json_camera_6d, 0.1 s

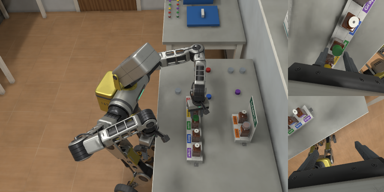R 29 222 1310, 8 64 76, -38 73 -57, 110. L 295 107 1639, 7 64 76, -99 16 -4, 46. Base. Camera 1469, -8 -64 -76
{"right": {"position": [0.029, 0.222, 1.310], "rotation": [0.924, 0.243, -0.296, -0.375, 0.727, -0.575], "gripper": 0.110}, "left": {"position": [0.295, 0.107, 1.639], "rotation": [0.145, 0.749, -0.647, -0.987, 0.159, -0.038], "gripper": 0.046}, "base": [0.000, 0.000, 0.000]}

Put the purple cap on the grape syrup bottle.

{"right": {"position": [0.029, 0.222, 1.310], "rotation": [0.924, 0.242, -0.297, -0.375, 0.727, -0.575], "gripper": 0.110}, "left": {"position": [0.322, 0.076, 1.641], "rotation": [0.250, 0.728, -0.639, -0.965, 0.238, -0.107], "gripper": 0.046}, "base": [0.000, 0.000, 0.000]}
